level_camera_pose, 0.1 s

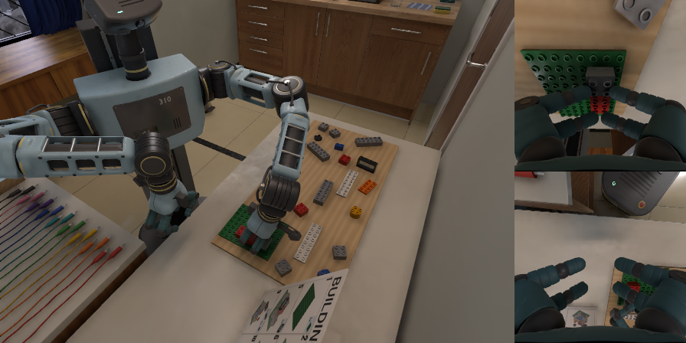R -209 576 420, 0 100 0, 46 0 89, 32, tips 19 -24 109, 19 24 109, -19 24 109, -19 -24 109. L -15 650 424, -25 96 15, -51 0 -86, 20, tips 19 18 109, 19 -18 110, -19 -10 107, -19 9 106. Base. Camera 1451, -1 69 72, 100 2 0
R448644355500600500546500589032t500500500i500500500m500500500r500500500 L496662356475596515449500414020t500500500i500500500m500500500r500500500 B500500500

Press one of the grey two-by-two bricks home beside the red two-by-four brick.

L496663356475596515449500414005t500496498i500507496
